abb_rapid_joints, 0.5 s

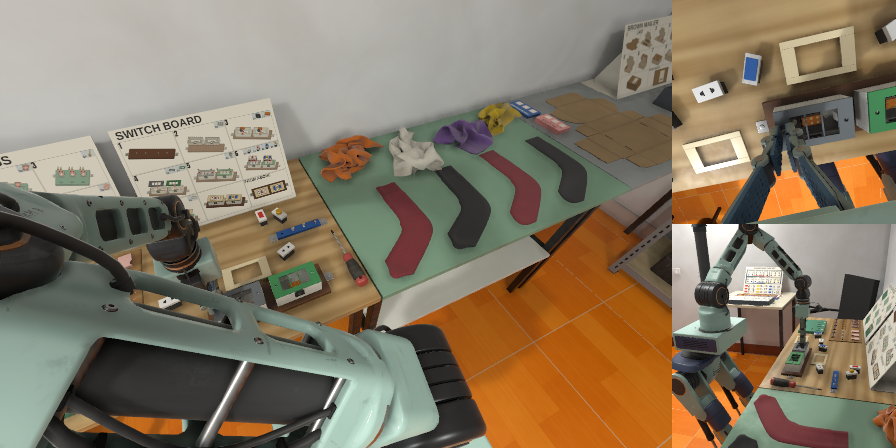R joints -80 43 -56 120 52 46 167, 369 239 73, 0 0 -100, 8 -100 0, 7. Torso joints 334. Base. Camera -8 106 687, 60 -25 -76, -38 -93 0
MoveAbsJ [-80.3,42.6,-55.9,120.1,51.7,45.6,167.0], vmax, fine, tool0;
g_MoveTo 7.3;
Set_torso [334.4];
Set_base [0.0,0.0,0.0];

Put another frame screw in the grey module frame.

MoveAbsJ [-80.5,42.4,-56.0,120.1,51.5,45.7,167.2], vmax, fine, tool0;
g_MoveTo 22.3;
Set_base [-0.1,0.0,0.0];
